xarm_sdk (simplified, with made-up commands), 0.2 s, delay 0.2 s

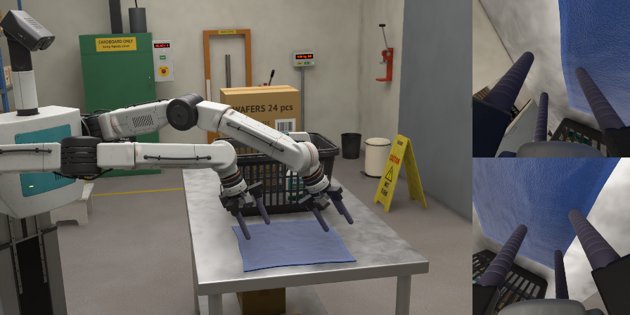R 679 319 65, 25 25 -93, 28 -94 -17, 80. L 872 510 66, 36 35 -87, -61 -61 -50, 80. Camera 1529 -861 668, -59 77 -25, 80 60 -3
right.set_servo_cartesian([679.1, 318.9, 64.7, -169.4, -18.0, 13.3])
right.set_gripper_position(587)
left.set_servo_cartesian([872.4, 510.5, 65.8, -150.2, -0.4, -45.2])
left.set_gripper_position(583)

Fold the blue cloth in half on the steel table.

right.set_servo_cartesian([679.5, 320.9, 31.1, -169.4, -18.0, 13.2])
left.set_servo_cartesian([872.9, 511.2, 33.0, -150.2, -0.4, -45.2])
